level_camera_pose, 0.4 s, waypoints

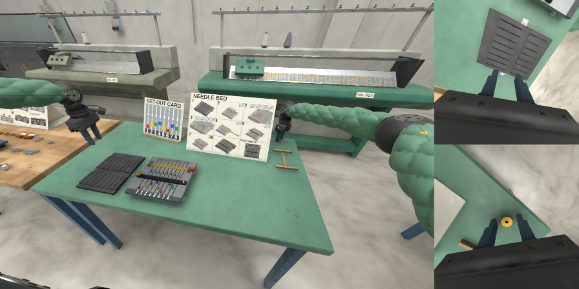R 413 571 819, 0 100 0, 74 0 67, 42. L -555 397 560, 0 100 0, -3 0 -100, 36. Base. Head 12 37. Camera 589, 0 60 80, 100 0 0
R603643455500600500574500567042 L361599390500600500497500400036 B500500500 E500500

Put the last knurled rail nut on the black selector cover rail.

R603644455500600500574500567002
